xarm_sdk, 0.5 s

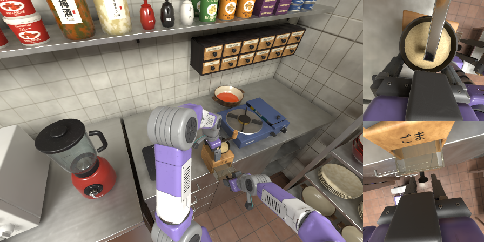R 358 308 34, 3 50 -87, 100 -5 0, 40. L 327 447 124, 17 -1 -98, -4 -100 0, 93. Camera 1 74 802, 28 65 -71, 92 -39 0
right.set_servo_cartesian([358.4, 307.8, 34.0, 179.9, -29.8, 87.2])
right.set_gripper_position(362)
left.set_servo_cartesian([326.8, 446.8, 124.2, -180.0, -9.9, -2.5])
left.set_gripper_position(845)

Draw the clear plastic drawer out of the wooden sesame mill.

right.set_servo_cartesian([356.4, 272.8, 61.0, 179.9, -29.8, 87.2])
right.set_gripper_position(724)
left.set_servo_cartesian([310.3, 446.4, 170.6, -179.8, -9.9, -2.6])
left.set_gripper_position(850)
